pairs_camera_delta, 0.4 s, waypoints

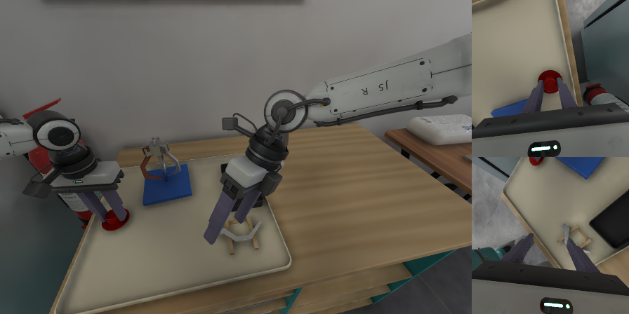R -19 143 406, -38 83 40, 58 -12 81, 88. L -323 153 509, 1 78 63, -100 6 -6, 35. Base. Camera 472, 0 -78 -63

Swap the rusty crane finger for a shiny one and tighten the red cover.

R: position x=+34 y=+20 z=+27 rotation rx=+18.4 ry=-21.7 rz=-33.6 | L: position x=-1 y=+6 z=+6 rotation rx=-0.1 ry=-0.2 rz=+0.3 grip=-34 | base forward=+0 left=+0 turn_left=+0.0
